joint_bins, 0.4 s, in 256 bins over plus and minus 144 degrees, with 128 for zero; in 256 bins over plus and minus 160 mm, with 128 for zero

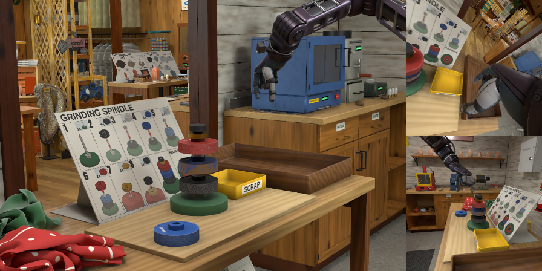R joints 128 39 -129 110 76 -76 106, 524 -200 1151, 0 0 -100, 78 -62 0, 39, tips 13 4 105, 13 75 105, 5 37 63, -8 34 56, -18 33 50. Torso joints 754. Base. Camera -45 1294 1325, 44 -88 -17, -89 -45 -2

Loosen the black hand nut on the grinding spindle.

128 128 128 128 128 128 128 122 128 128 128 128 128 128 128 128 128 128 128 128 128 128 128 128 189 190 125
